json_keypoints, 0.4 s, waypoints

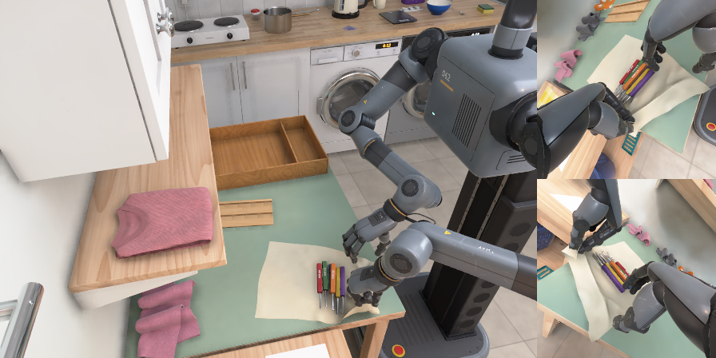R 353 117 881, 5 0 -100, 100 4 5, 54, tips 16 12 123, 27 82 125, 6 83 125, -16 82 121. L 392 254 884, -23 14 -96, -82 50 27, 0, tips 14 -39 124, 24 -49 125, 6 -51 127, -14 -42 56. Base. Camera 681 720 1699, -9 -76 -64, -99 16 -5
{"right": {"points": [346.7, 116.6, 1001.1, 316.3, 115.7, 879.2, 390.2, 118.7, 883.3], "thumb": [16.2, 11.6, 123.4], "index": [26.7, 82.0, 124.9], "middle": [5.6, 82.5, 124.7], "ring": [-15.8, 82.2, 120.8]}, "left": {"points": [420.5, 236.8, 999.6, 384.2, 258.6, 886.9, 400.7, 248.6, 881.5], "thumb": [14.2, -38.9, 124.2], "index": [23.7, -49.5, 124.6], "middle": [5.6, -51.1, 126.5], "ring": [-13.5, -42.4, 56.3]}, "base": [0.0, 0.0, 0.000]}

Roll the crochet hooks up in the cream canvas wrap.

{"right": {"points": [324.8, 116.9, 1001.5, 306.9, 115.8, 877.1, 380.3, 121.1, 888.8], "thumb": [16.3, 11.1, 123.4], "index": [26.7, 82.4, 124.9], "middle": [5.6, 82.9, 124.8], "ring": [-15.7, 82.8, 120.8]}, "left": {"points": [420.5, 236.7, 999.6, 384.3, 258.8, 886.9, 400.6, 248.6, 881.5], "thumb": [18.6, -58.6, 117.1], "index": [22.8, -39.3, 120.2], "middle": [5.6, -39.7, 120.3], "ring": [-13.4, -42.1, 56.9]}}
